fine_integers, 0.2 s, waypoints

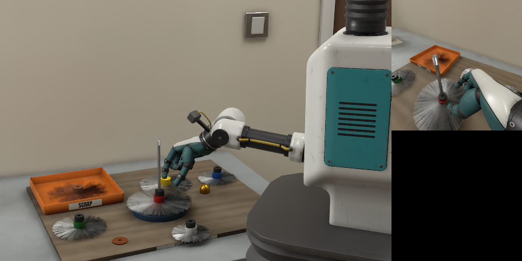R 516 -430 856, 31 43 -85, 81 -58 0, 28, tips 15 17 124, 15 76 126, 7 44 69, -10 41 61, -22 40 56. Base. Camera -97 1001 1468, 34 -89 -29, -93 -36 0
51622,-43006,85645,-24952,-12807,-7095,2846,1530,1667,12438,1525,7616,12553,665,4410,6858,-971,4093,6119,-2155,3966,5578,0,0,0

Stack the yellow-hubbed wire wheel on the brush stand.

52264,-47333,85547,-25229,-12369,-7188,2837,1538,1654,12438,1523,7614,12557,665,4400,7285,-973,4116,6395,-2163,3989,5799,-1,-2,-2
